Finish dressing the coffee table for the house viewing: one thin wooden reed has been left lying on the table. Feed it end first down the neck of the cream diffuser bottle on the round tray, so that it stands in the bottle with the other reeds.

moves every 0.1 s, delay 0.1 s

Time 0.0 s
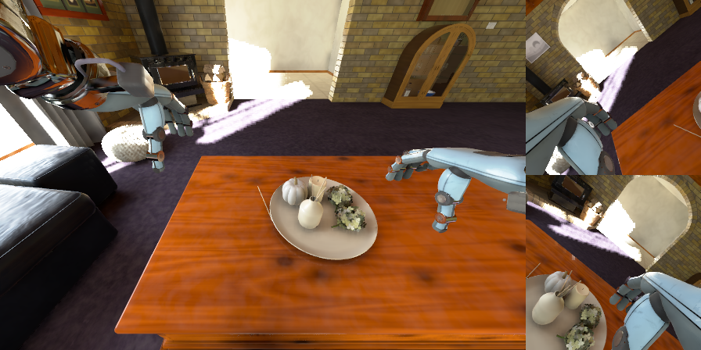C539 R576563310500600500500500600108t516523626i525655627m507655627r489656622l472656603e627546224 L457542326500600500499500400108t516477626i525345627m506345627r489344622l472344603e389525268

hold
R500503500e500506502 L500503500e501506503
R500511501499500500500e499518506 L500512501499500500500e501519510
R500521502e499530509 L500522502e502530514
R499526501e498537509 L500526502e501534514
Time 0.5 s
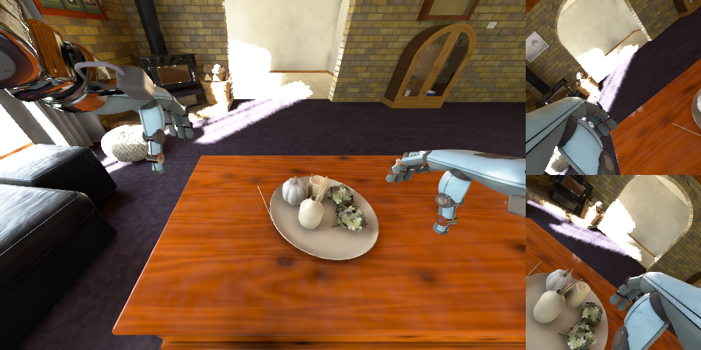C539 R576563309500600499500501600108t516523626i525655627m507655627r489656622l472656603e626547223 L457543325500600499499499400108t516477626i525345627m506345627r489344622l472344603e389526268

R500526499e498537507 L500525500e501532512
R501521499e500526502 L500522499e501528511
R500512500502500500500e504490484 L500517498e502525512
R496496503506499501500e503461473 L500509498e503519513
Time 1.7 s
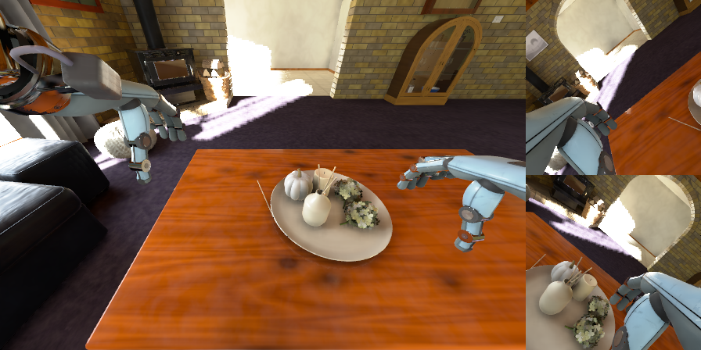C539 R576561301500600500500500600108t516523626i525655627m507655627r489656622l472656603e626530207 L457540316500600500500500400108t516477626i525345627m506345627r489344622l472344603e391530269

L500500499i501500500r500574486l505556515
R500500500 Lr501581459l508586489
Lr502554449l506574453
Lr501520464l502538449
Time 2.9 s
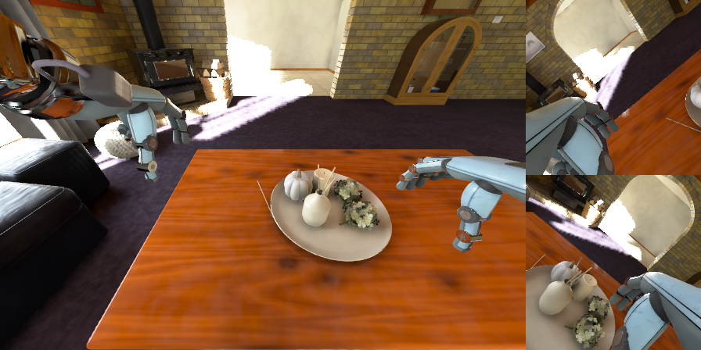C539 R576561301500600500500500600108t516523626i525655627m507655627r489656622l472656603e626531208 L458543319500600500496500400099t516470628i526355627m506354627r490437572l479439563e390531268

L517521528501510499500t500489500i500512500m500512500
L520525532501512499500i500512500m500512500
L522527534501513499500t500495499i500512500m500512500e511530514
L522528534501513499500t500495498i500512500m500512500e513531514
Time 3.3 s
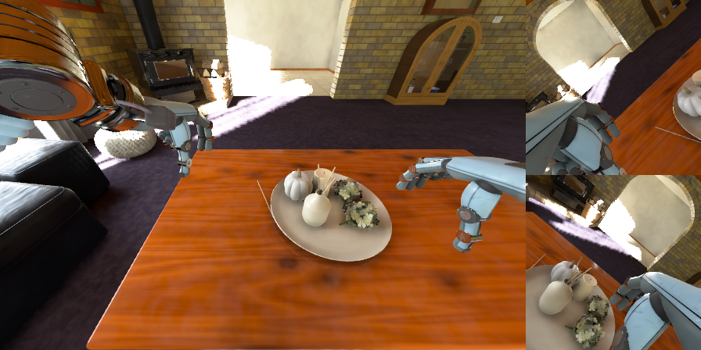C539 R576561301500600500500500600108t516523626i525655627m507655627r489656622l472656603e626530208 L466552331500600500481500402074t516460628i526370627m506369627r490437572l479439563e392536271

L522529534502513499500t500494500i500512500m500512500
L522530534502513499500t500489500i500512500m500512500
L522531533502513499500t500488500i500512500m500512500
L522531533502513499500t500488499i500512500m500512500
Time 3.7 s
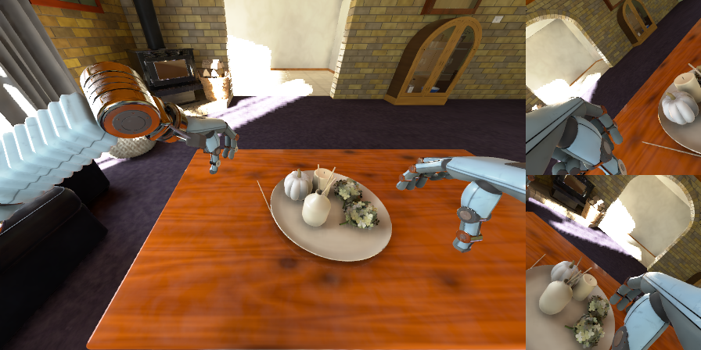C539 R576561301500600500500500600108t516523626i525655627m507655627r489656622l472656603e626530208 L476565346501600500462501408049t516451628i526385627m506384627r490437572l479439563e398548277

L521531533502513499500t500488499i500505500m500505500
L521533532502513499500t500488499i500504500m500505500
L520534531502513499500t500489501
L520535530501513499500t500491501i500501500m500501500
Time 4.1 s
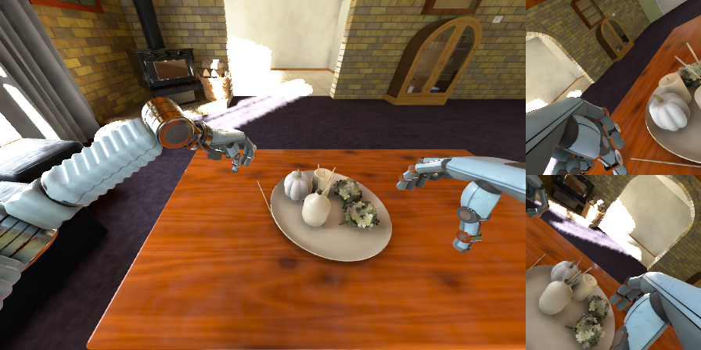C539 R576561301500600500500500600108t516523626i525655627m507655627r489656622l472656603e626530208 L485579360502600501444502417025t516435627i526394627m506394627r490437572l479439563e406557282

L519535530501513499500t500494499i499505499m500504499r500500498l501500498
L519536528502513499500t500501500i500501500m501500500r500500499l501500500
L518538527502513499500t500498499
L517540525502513500500t500495500i500502500m500502500r500500499l501501499
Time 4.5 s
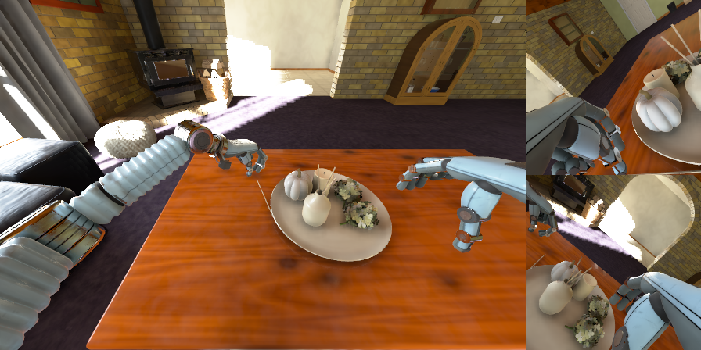C539 R576561301500600500500500600108t516523626i525655627m507655627r489656622l472656603e626530208 L493594372503600502429503430016t516429627i525397627m507396627r490437571l479439562e418563288

L515541522502512500500t500498499i500499500m500499500r500500501l501501501
L513539518501509499500t500501499m500499500
L510536513501506499500r500499501
L507531508
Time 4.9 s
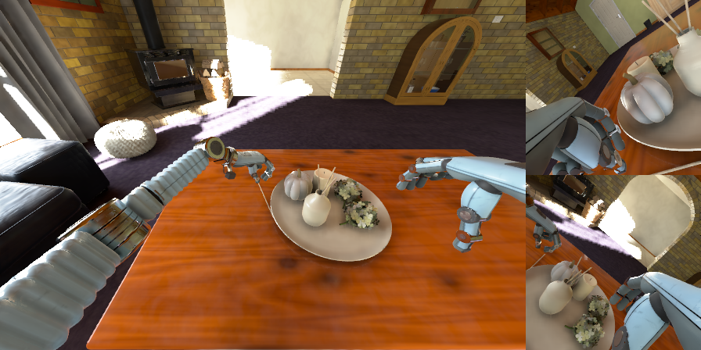C539 R576561301500600500500500600108t516523626i525655627m507655627r489656622l472656603e626530208 L499612381504600502418504442014t516426626i526396627m507395627r491438572l480440563e434567293

L504525505
L502517502
L501510501
L501504500
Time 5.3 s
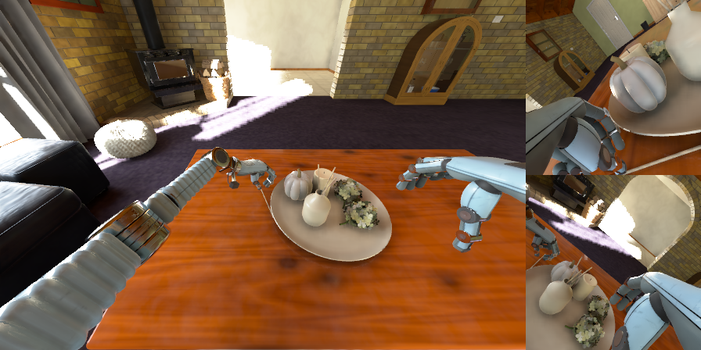C539 R576561301500600500500500600108t516523626i525655627m507655627r489656622l472656603e626530208 L501621383504600503418505443015t516427626i526395627m507395627r491437572l480440563e443570294

hold
hold
hold
L499500500
L499502501
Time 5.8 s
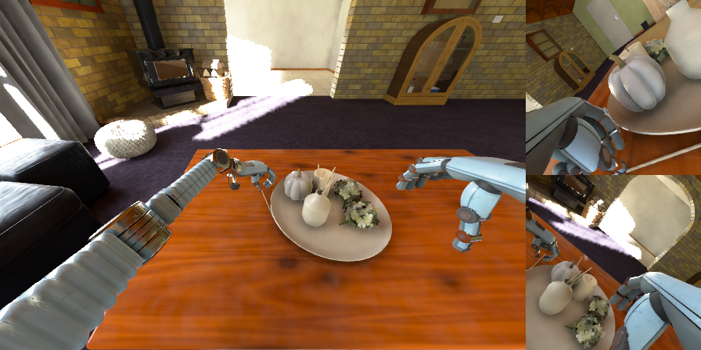C539 R576561301500600500500500600108t516523626i525655627m507655627r489656622l472656603e626530208 L501622383504600503418505443016t516427626i526395627m507395627r491437572l480440563e444570294

L499504502
L499504502
L499504502
L500505502
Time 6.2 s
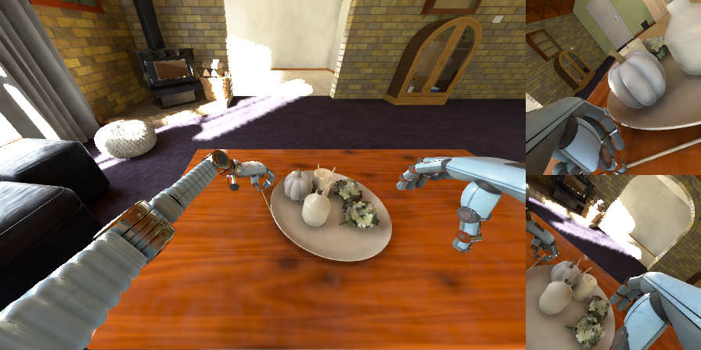C539 R576561301500600500500500600108t516523626i525655627m507655627r489656622l472656603e626530208 L501624384504600503418505443016t516427626i526395627m507395627r491437572l480440563e445570294

L499505502
L499505501
L500505500
L500505500
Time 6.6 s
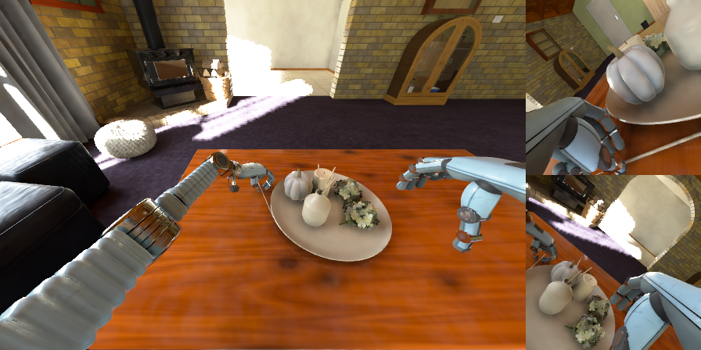C539 R576561301500600500500500600108t516523626i525655627m507655627r489656622l472656603e626530208 L500626385504600503418505443016t516427626i526395627m507395627r491437572l480440563e448569295

L500505500
L500505500
L500500500
hold
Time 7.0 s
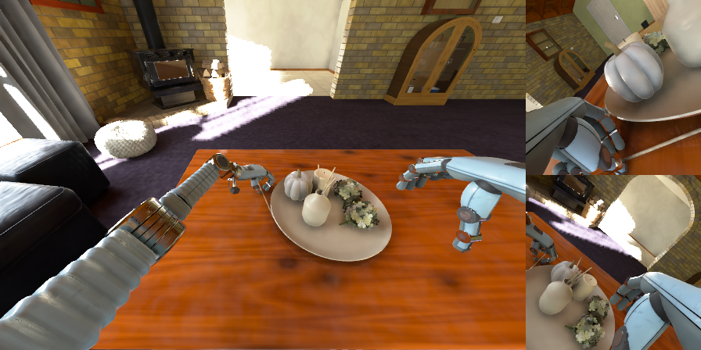C539 R576561301500600500500500600108t516523626i525655627m507655627r489656622l472656603e626531208 L500628385505600503418505443016t517427626i526395627m507395627r491437572l480440563e450569295

hold
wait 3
L500502499t499498500i500502500m500502500
L500504499t500494500i500505500m500505500
Lt500494500
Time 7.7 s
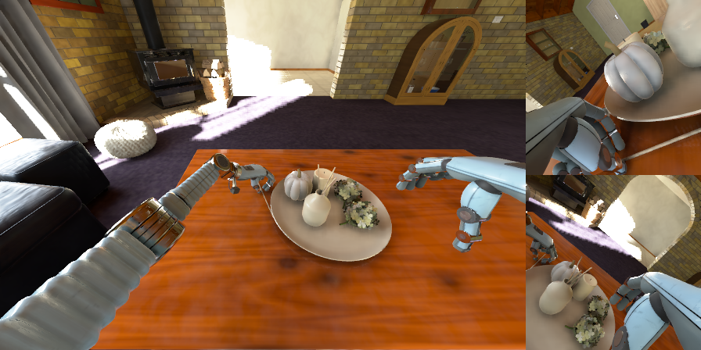C539 R576561301500600500500500600108t516523626i525655627m507655627r489656622l472656603e626531208 L500628385504600503418505443014t516427626i526396627m507396627r491437572l480440563e450569295

Lt500494499i500505500m500505500
Lt500501499i500505500m500505500
L499504499i500505500m500505500
L497503497500502500500t500503500i500505500m500505500
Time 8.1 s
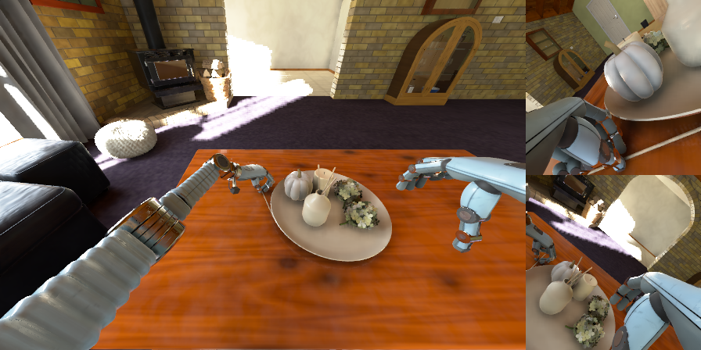C539 R576561301500600500500500600108t516523626i525655627m507655627r489656622l472656603e626530208 L500628385504600503418505443003t516422626i526403627m507403627r491437572l480440563e450569295

L493503494500503500500t500497500i500503500
L486503490500506500500
L479503487500509500500t500500501
L475503484500511500500t500502500i499502499m499503499r500500498l500500498
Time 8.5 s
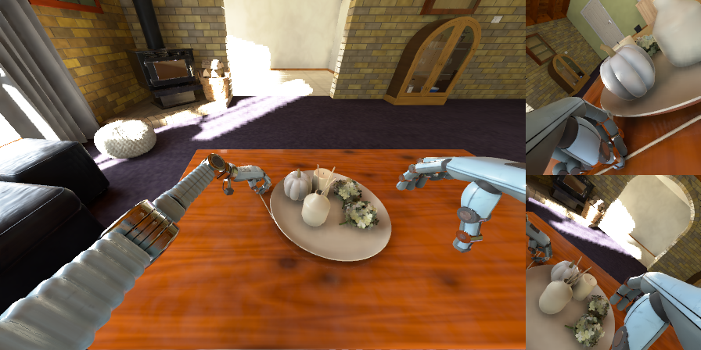C539 R576561301500600500500500600108t516523626i525655627m507655627r489656622l472656603e626531208 L496628382504600503414505449000t516419625i526407627m507406627r491437572l480440563e447570294

L472503481500512500500r500500497
L471503480500513500500t500502500l501500497
L472503481499513500500i500501500m500501500r499500497
L478503484499511500500i500501500l501500498
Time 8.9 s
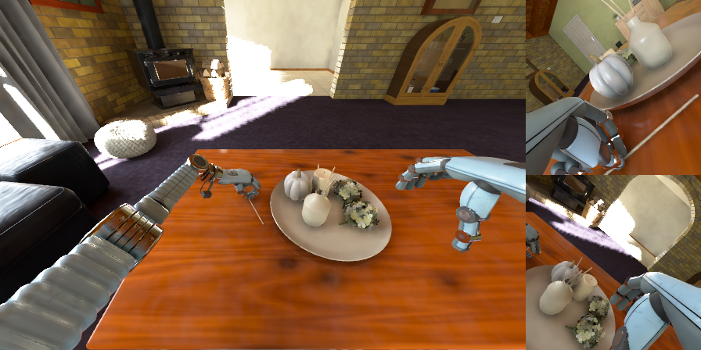C539 R576561301500600500500500600108t516523626i525655627m507655627r489656622l472656603e626530208 L485628375505600503406506465000t516420625i525408626m506408627r491437569l480440561e440571293

L484502488499508500500t500501500m500501500r499499498
L491502493r500499498l501500499
Lt500502501
L498502498500501501500
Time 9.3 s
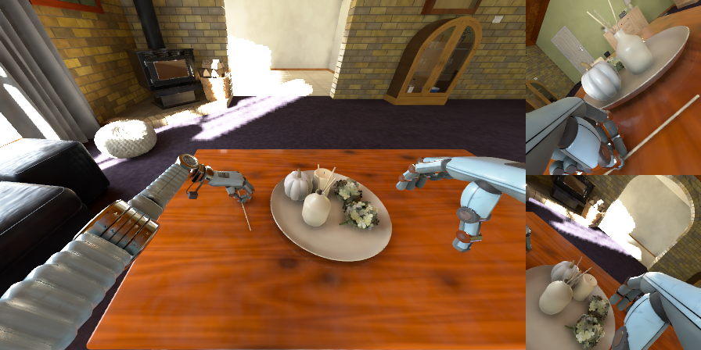C539 R576561301500600500500500600108t516523626i525655627m507655627r489656622l472656603e626530208 L480628371505600502404506474000t516420624i525408627m506408627r491437567l479439559e438569293

hold
L499502499500500500500t501500500
Lt500501500i500498500m500498500r500500501l501500501
L499501500t500503501i501493501m500493501r500500503l500500502
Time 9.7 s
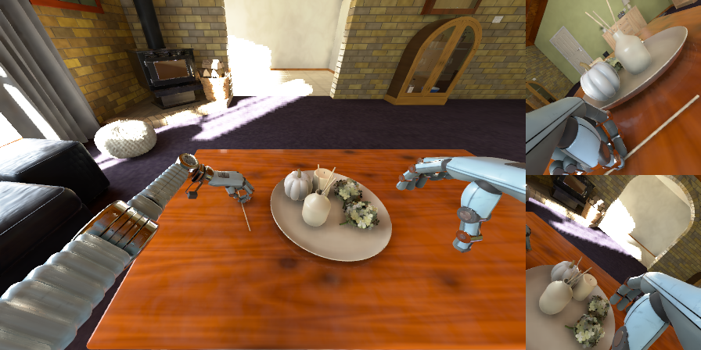C539 R576561301500600500500500600108t516523626i525655627m507655627r489656622l472656603e626531208 L480628371505600502403505475000t516420625i525408627m506408627r491437567l480439559e438569293

L499498499t500504501i501490501m500489501
L500494499t500505501i500491500r499500503l500500502
L501491495t500505501i500495500l501500502
L503491489500499498500t500502501
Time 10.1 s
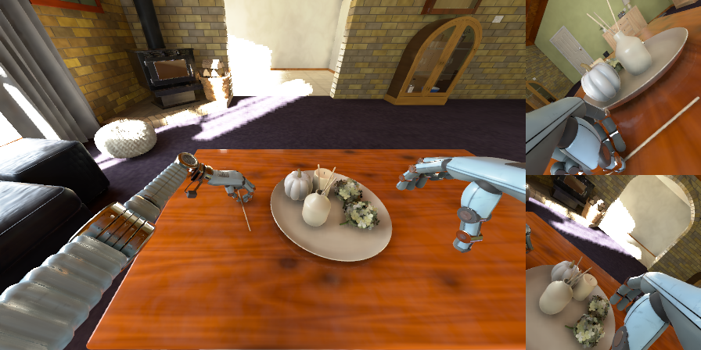C539 R576561301500600500500500600108t516523626i525655627m507655627r489656622l472656603e626530208 L480626370505600502403505475010t516424626i526398627m506397628r491437570l479439561e436569293

L505494478501499497500
L508495468501499496500e462525469
L510497463501498495500e464523467
L510499462501498494500
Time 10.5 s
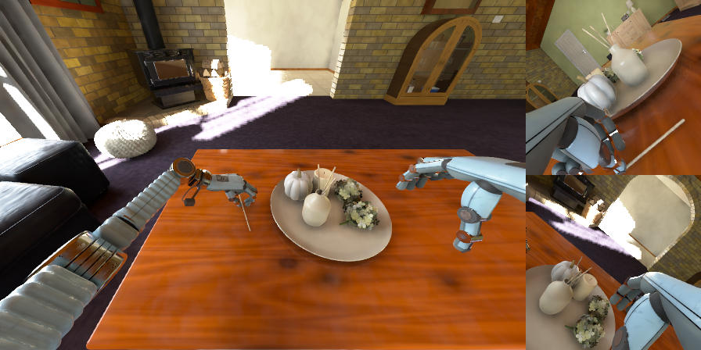C539 R576561301500600500500500600108t516523626i525655627m507655627r489656622l472656603e626530208 L483624360508600503404509473012t516425627i526397627m506397628r490437571l479439562e424578283

L510500462501499494500
L510502464501499495500
L508505473501499496500
L504506483
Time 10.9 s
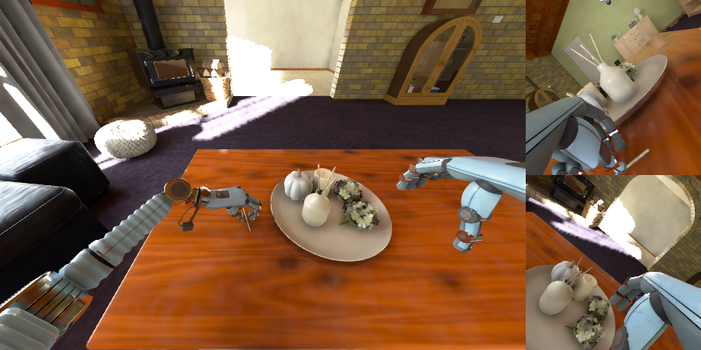C539 R576561301500600500500500600108t516523626i525655627m507655627r489656622l472656603e626530208 L487624344515599505406516471012t516425627i526397627m506397628r490437571l479439562e412586269

L502504492
hold
hold
hold
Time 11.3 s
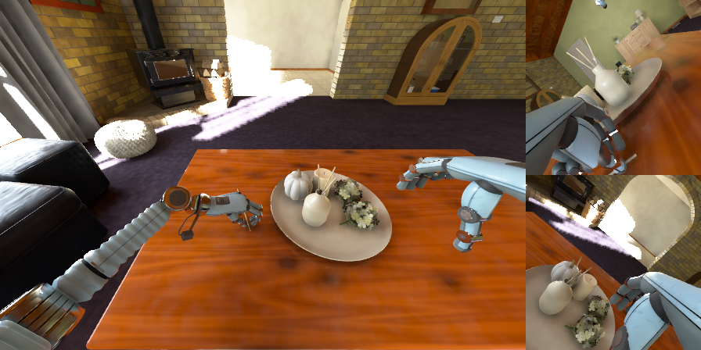C539 R576561301500600500500500600108t516523626i525655627m507655627r489656622l472656603e626530208 L488626341517598506406517470012t516425627i526397627m506397628r490437571l479439562e411588265

L500499500500500499500
L501499500
L501501500
L500503500
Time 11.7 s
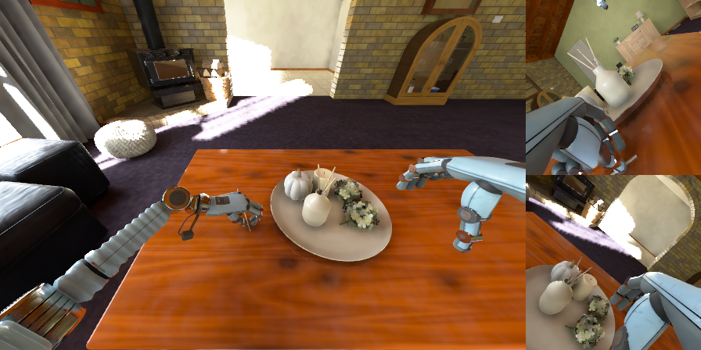C539 R576561301500600500500500600108t516523626i525655627m507655627r489656622l472656603e626530208 L489626341517598506406518470012t516425627i526397627m506397628r490437571l479439562e411589265

L500505500
L500505500
L500505500
L500507500
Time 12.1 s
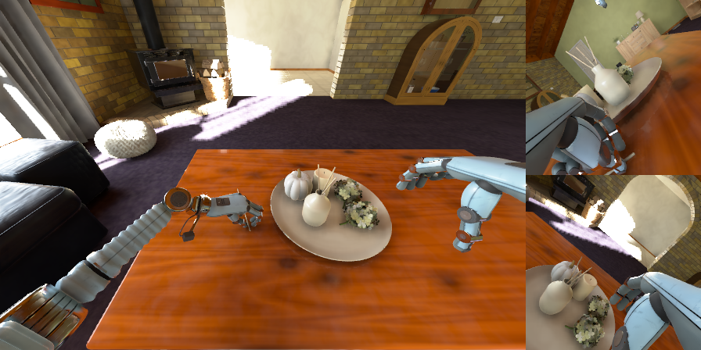C539 R576561301500600500500500600108t516523626i525655627m507655627r489656622l472656603e626531208 L489627342518598506406518470012t516425627i526397627m506397628r490437571l479439562e411589265

L500500500
hold
Lt500501500
hold
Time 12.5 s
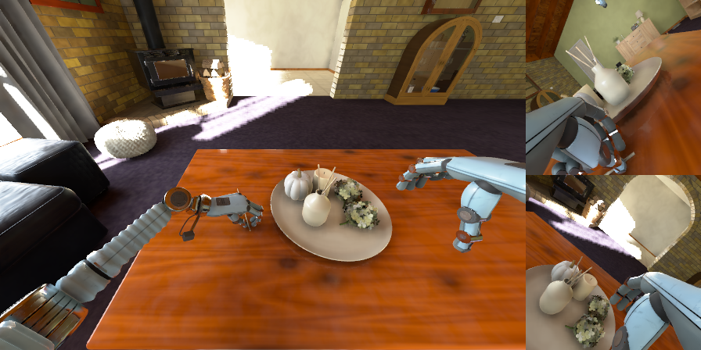C539 R576561301500600500500500600108t516523626i525655627m507655627r489656622l472656603e626530208 L489627342517598505406518470011t516425626i526397627m506397628r490437571l479439562e411589265

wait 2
L504500501
L506501501t500497500i500505500m500505499
L502503500t500495500
L496505499i500505500m500505500
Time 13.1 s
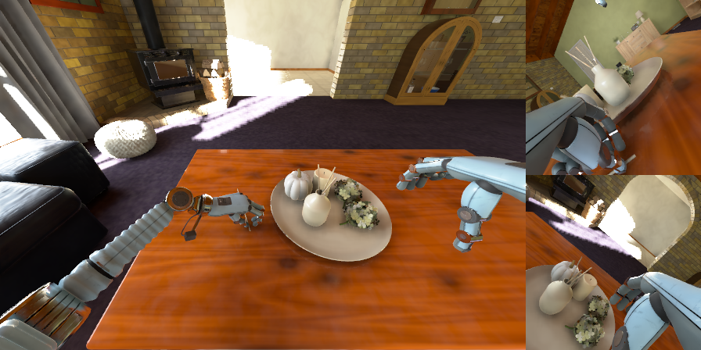C539 R576561301500600500500500600108t516523626i525655627m507655627r489656622l472656603e626530208 L490627342517598506406518470010t516425626i526398627m506398628r490437571l479439562e412589266

L496505498t500499500i500505500m500504500
L498504499t500498499i500505500m500504500
Li500501500m501500500
Lt500495498i499502499m500501499r500500498l501500499
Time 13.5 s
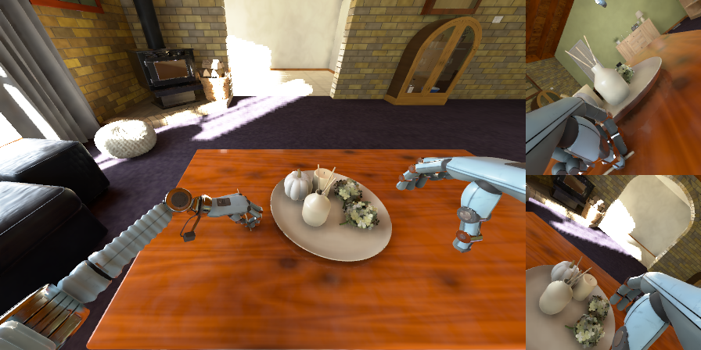C539 R576561301500600500500500600108t516523626i525655627m507655627r489656622l472656603e626530208 L489628342517598506406518470000t517419626i526405627m506404627r490437571l479439562e412590266

Lt501488496i498505498m500505498r500500496l501500497
L501503500t501482492i497510496m499510496l501500496
L501502501r500500496l501500496
L502501503t502487494r500500496l501500497
